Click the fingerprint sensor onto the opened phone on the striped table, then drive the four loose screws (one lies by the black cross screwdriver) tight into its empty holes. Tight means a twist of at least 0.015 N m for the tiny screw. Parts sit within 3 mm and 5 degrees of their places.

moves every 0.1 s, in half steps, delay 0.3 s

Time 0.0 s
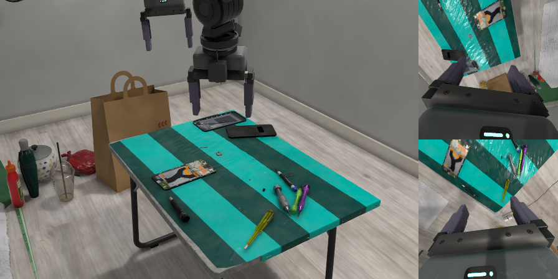C528 R509597460506600508598496483094e477504390 L476587536508599492400508500094e383547546

hold
B499497502
B496489508
B492478517
B489467524
B486457531
B484450536
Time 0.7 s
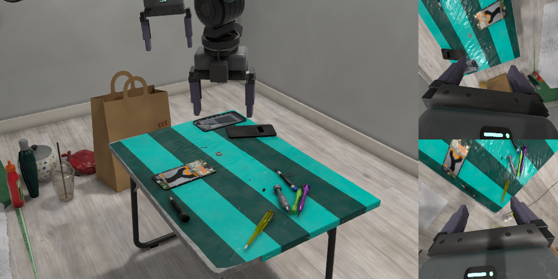C528 R509598460505599509599496485094e478504389 L476587535508599492400508498094e383547544

B482444541
B481441543
B481440545
B482440544
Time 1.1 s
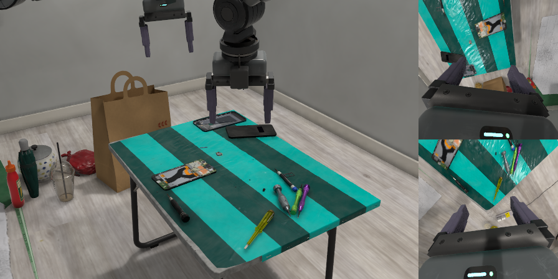C528 R518597451505600509600496495094e493504379 L477587522509599492401508488094e383547525

B482443542
B484448538
B486455533
B488464527
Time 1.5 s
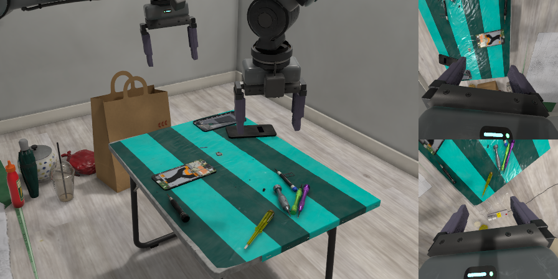C528 R531597442503600509600496509094e515504368 L481587507510599494404508475094e387547497

B491474520
B494484512
hold
hold
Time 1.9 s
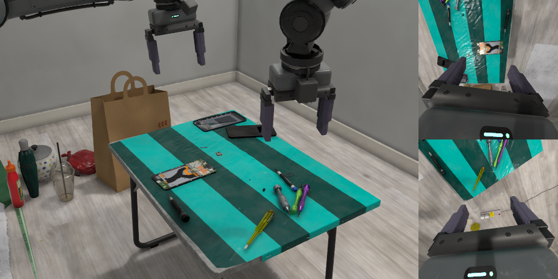C528 R541597437502600509598496518094e534504361 L485587497511599495407508465094e393547476

hold
hold
hold
hold
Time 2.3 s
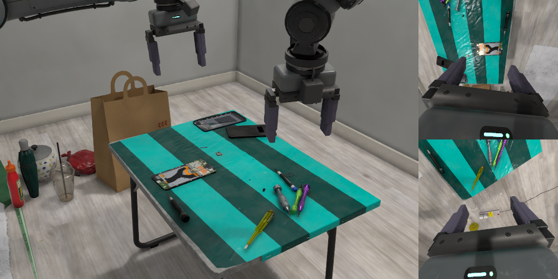C528 R542597437502599510598496519094e538504360 L485587496511599495407508464094e394547472

hold
hold
hold
hold
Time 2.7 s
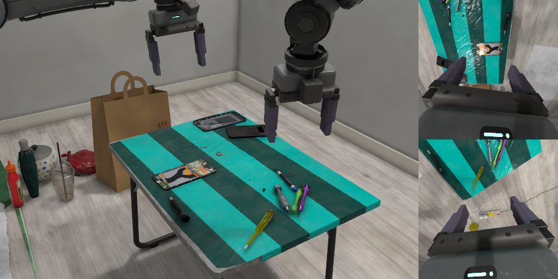C528 R542597437502600510598496519094e537504360 L485587496511599495407508464094e394547472

hold
R500506500e500506500 L500506500e500506500
R500518500e500518500 L500518500e500518500
R500530500e500530500 L500530500e500530500
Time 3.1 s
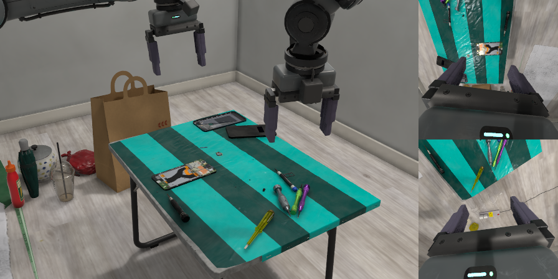C528 R542597437502600510598496519094e538504360 L485587496511599495407508464094e394547472

R498538501e500538500 L500538500e500538500
R498548501e498544501 L500546500e499542498
R500550500e498546501 L500550500e498542499
R500546500e498544501 L500546500e498540501
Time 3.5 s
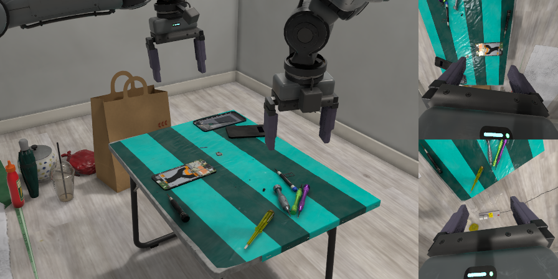C528 R542603437502600510598496519094e537508360 L485592496511599495407508464094e394551472

R500542500e500540500 L500542500e500540500
R500540500e500538500 L500540500e500540500
R500536500e500538500 L500538500e500540500
R500538500e500538500 L500538500e500540500
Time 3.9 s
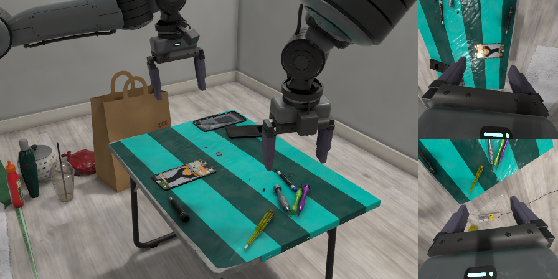C528 R542613437502600510598496519094e537518360 L485603496511599495407508464094e394560472

R500540500e500540500 L500540500e500540500
R500540500e500540500 L500540500e500540500
R500536500e500538500 L500536500e500540500
R500538500e500540500 L500538500e500540500
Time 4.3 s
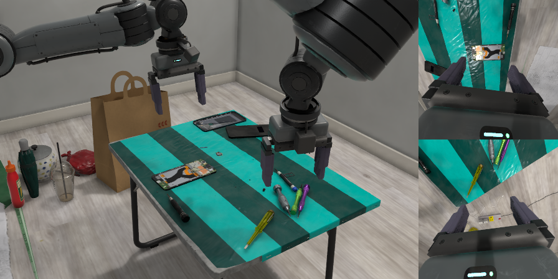C528 R542622437502600510598496519094e537527360 L485612496511599495407508464094e394569472

R500538500e500540500 L500538500e500540500
R500542500e500540500 L500540500e500540500
R500540500e500538500 L500540500e500540500
R500538500e500538500 L500540500e500540500
